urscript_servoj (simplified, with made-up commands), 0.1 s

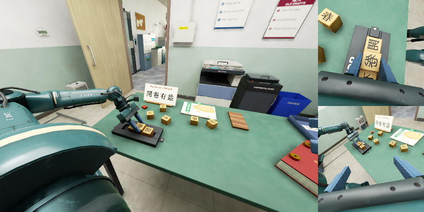R joints 56 35 -17 119 -79 85 -3, 399 -82 293, 14 87 -46, 97 -21 -11, 110. L joints 72 101 -83 110 -55 64 -73, 347 396 57, 20 -56 -80, -94 -34 0, 42. Torso joints 352. Base. Camera 98 58 442, 65 55 -53, 65 -76 0
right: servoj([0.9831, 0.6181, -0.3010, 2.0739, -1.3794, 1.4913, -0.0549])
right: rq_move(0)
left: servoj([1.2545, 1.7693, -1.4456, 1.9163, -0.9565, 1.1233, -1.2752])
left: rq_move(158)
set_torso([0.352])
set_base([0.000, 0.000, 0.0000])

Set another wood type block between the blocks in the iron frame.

left: servoj([1.2369, 1.7617, -1.4680, 1.9112, -0.9593, 1.0899, -1.2969])
left: rq_move(181)
